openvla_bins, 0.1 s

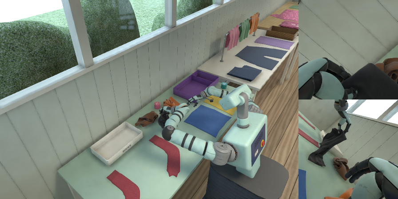R 361 49 1874, -44 79 43, -86 -25 -44, 49, tips 13 8 105, 17 70 105, 3 70 105. L 108 114 1686, -33 62 71, 81 58 -13, 4, tips 14 -34 102, 18 -51 105, 3 -51 104. Base. Camera 1267, -5 -80 -59

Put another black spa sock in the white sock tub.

128 128 128 128 128 128 157 128 128 128 128 128 128 128 128 128 122 127 132 127 119 120 0 128 128 128 128 128 128 128 128 128 128 128 128
